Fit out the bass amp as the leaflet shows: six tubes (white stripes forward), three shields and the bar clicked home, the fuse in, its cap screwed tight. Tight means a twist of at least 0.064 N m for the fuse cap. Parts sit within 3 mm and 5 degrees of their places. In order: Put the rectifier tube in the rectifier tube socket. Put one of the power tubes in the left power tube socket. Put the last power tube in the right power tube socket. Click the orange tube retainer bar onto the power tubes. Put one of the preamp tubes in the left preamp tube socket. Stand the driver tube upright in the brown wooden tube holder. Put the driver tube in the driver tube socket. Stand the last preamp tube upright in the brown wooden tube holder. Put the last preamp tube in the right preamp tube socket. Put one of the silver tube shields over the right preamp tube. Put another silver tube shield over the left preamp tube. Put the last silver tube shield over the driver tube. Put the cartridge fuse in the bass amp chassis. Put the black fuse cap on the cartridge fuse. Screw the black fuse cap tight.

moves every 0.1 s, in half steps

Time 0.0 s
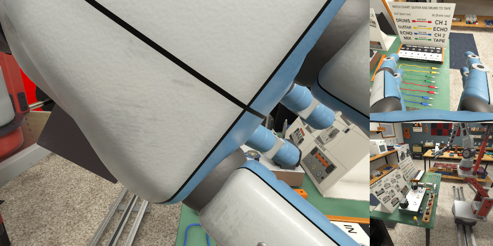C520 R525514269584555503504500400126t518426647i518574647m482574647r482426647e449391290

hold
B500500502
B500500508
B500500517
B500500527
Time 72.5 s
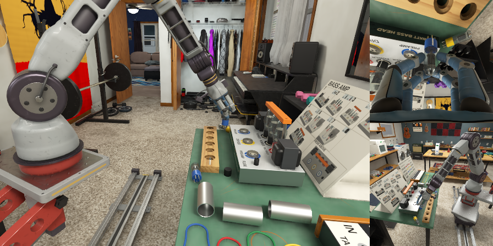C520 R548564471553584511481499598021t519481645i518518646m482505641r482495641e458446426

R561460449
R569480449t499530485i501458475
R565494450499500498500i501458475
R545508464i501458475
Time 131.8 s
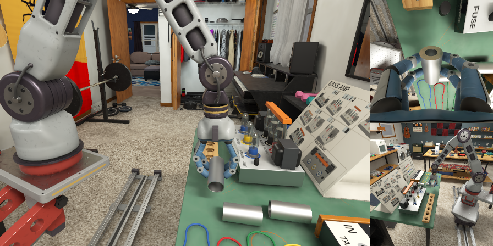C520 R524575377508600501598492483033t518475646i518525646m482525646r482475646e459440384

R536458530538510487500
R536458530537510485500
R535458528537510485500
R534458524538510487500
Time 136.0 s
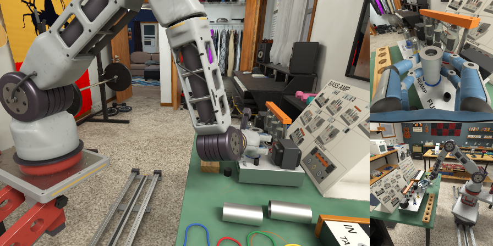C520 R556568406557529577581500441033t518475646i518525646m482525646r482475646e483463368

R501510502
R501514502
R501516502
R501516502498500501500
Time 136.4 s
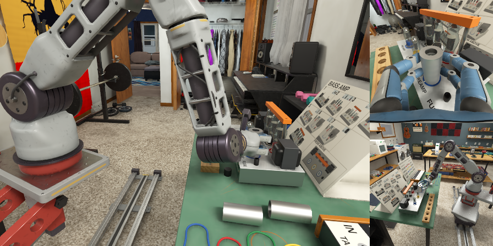C520 R556568406557528577581500441033t518475646i518525646m482525646r482475646e484464367

hold
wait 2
R501508502
R500504500
R500500500
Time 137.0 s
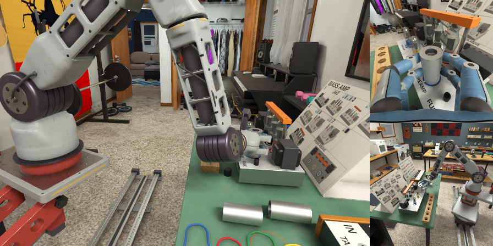C520 R556568406557529577581499441033t518476646i518525646m482525646r482475646e483464368

R500500500t500517494i500474490m500473490r500527490
R500500500t500506499i500491498m500490498r500510498
Rt500499500i500500501m500500501r500500501
R500500500i500501500m500501500r500499500
Rt500500499
Rt500500499i500500499m500500499r500500499
Rt500498500i500502500m500502500r500498500
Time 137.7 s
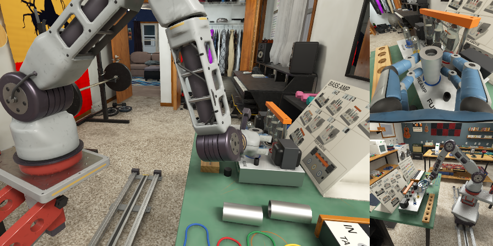C520 R556568406557529577581499441039t518473646i518528646m482528646r482473646e483463368

Rt500494501i500506500m500506500r500493500
Rt500494501i500506500m500506500
Ri500504500
hold
hold
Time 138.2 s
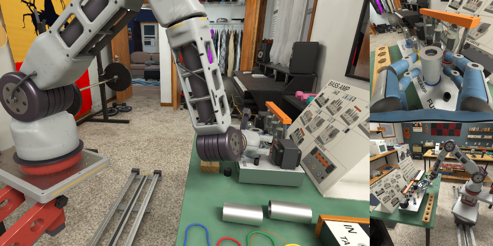C520 R556568406557529577581499441050t518467647i518533646m482534647r482466647e483463368

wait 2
R492482488
R483464474500498500500t500499500i500501500m500501500r500499500
R482454455496492499500
R489466443491484499500
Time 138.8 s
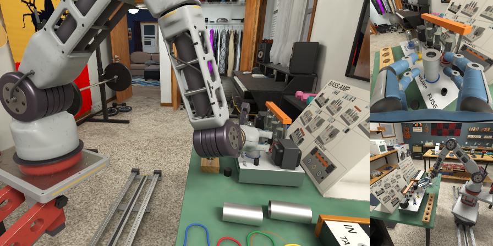C520 R553563401555530578582499443051t518466647i518534646m482534647r482466646e479459365

R499480437485476499500
R504498439483468500500
R508506449480466498500
R507510458478466497500
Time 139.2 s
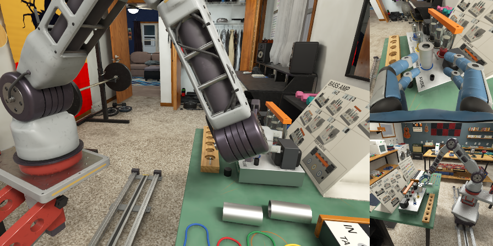C520 R553561389539539583591492460052t518466647i518534646m482534646r482466646e477460359

R508508468478466497500
R507508472480464496500
R507510477480464496500
R505508479480466496500
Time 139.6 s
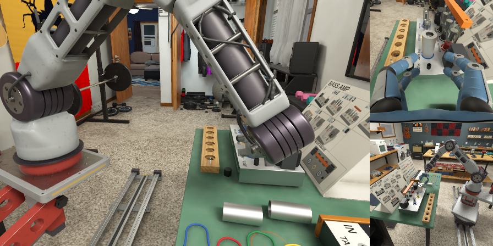C520 R554563383520551584598485486052t518466647i518534646m482534646r482466646e480464357

R507508483480466496500
R507508483479466495500
R509510484479466495500
R507508485479464495500
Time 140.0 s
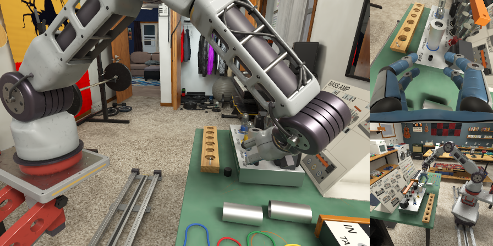C520 R554565379502562578598482511052t518466647i518534646m482534646r482466646e484468358

R510508486480464496500
R507508485480466496500
R509512484479466495500
R509510484481466494500
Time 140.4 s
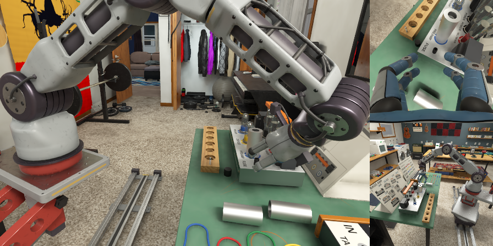C520 R556567376487573567591482537052t518466647i518534646m482534646r482466646e488472361

R511510483481466494500
R511508483479466495500
R512510485479466495500
R511512483479466495500
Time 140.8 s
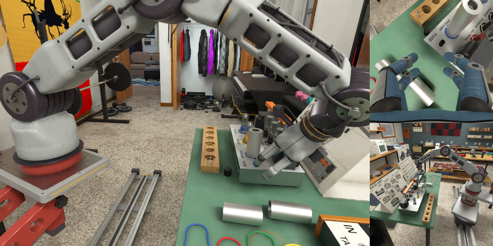C520 R558569372475582552579486560052t518466647i518534646m482534646r482466646e492477364

R511510483479466495500
R511508482479466495500
R512510481479466495500
R512510481478466493500
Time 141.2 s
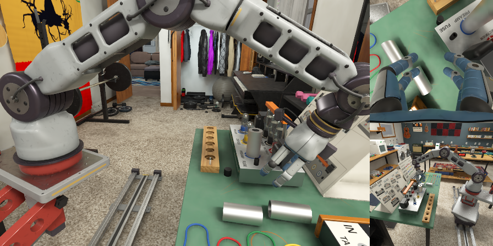C520 R560572368469589532562493579052t518466647i518534646m482534646r482466646e494479368

R514510480478466493500
R514510478477466495500
R515512476477466495500
R513512476478466493500
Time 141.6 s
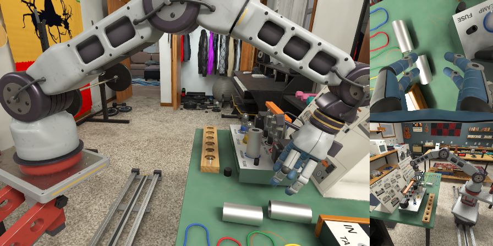C520 R562574363467594511541504591052t518466647i518534646m482534646r482466646e496481372

R513510476478466493500
R513510476481470494500
R509516482486478496500
R502520487491486499500
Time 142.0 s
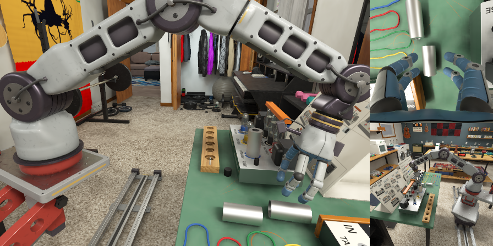C520 R565576358471595493522514596052t518466647i518534646m482534646r482466646e497481376

R500516494
R499508498497498499500
hold
R500500500
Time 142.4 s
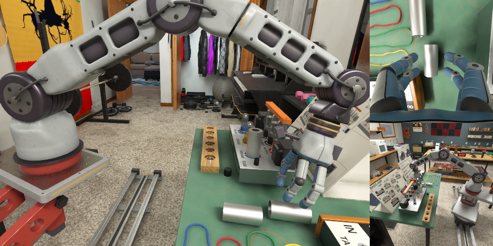C520 R565579357472595489519516597052t518466647i518534646m482534646r482466646e497481376

hold
hold
R501516496
R500530494497500499500
R497542492
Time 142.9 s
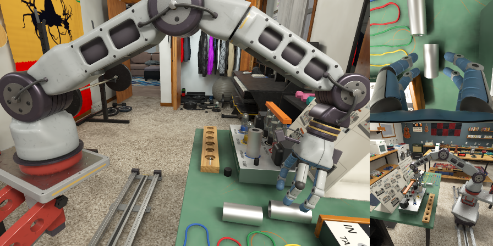C520 R565582356472595489520517597052t518466647i518534646m482534646r482466646e498482376

R494540494
R494538494
R496530495
R497518497
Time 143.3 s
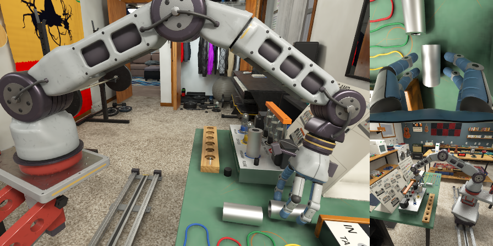C520 R564589355472595488520517597052t518466647i518534646m482534646r482466646e499485375

hold
hold
Rt500502500i500499500m500498500r500502500
Rt500505500i500495500m500495500r500505500
hold
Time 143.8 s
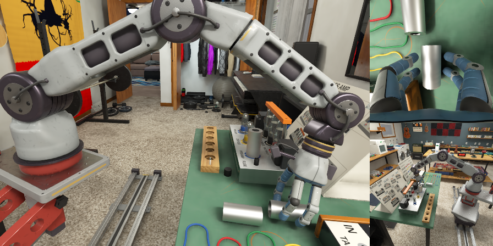C520 R564590355472595488520517597049t518468647i518533646m482533647r482467647e499485375

Rt500505500i500496500m500495500r500505500
Rt500505500i500496500m500495500r500505500
Rt500505500i500496500m500495500r500505500
Rt500505500i500496500m500495500r500505500
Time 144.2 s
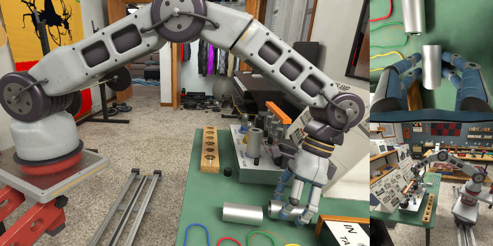C520 R564590355472595488520517597038t518473647i518528646m482528647r482473647e499485375

Rt500504499i500495499m500494499r500506499
Rt500513496i500480494m500480494r500519494
Rt500522491i500468487m500468486r500531487
R500498500t500525489i500464484m500464483r500534484
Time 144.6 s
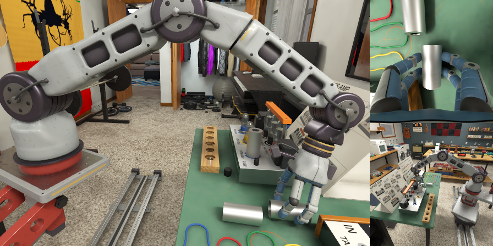C520 R564590355472595488520517597034t518476646i518526646m482526646r482475646e499485375

R500488500m500465484
R502478499t500524490r500533485
R500472500
R500476500r500532486
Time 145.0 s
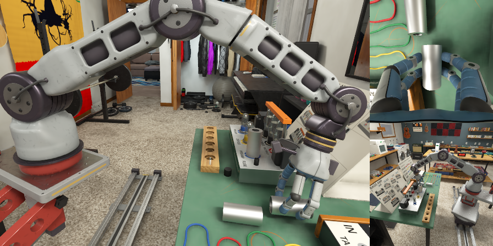C520 R564586355473595488520517597034t519476646i518526646m482526646r482476645e498483375

hold
R500494500
R500498500
hold
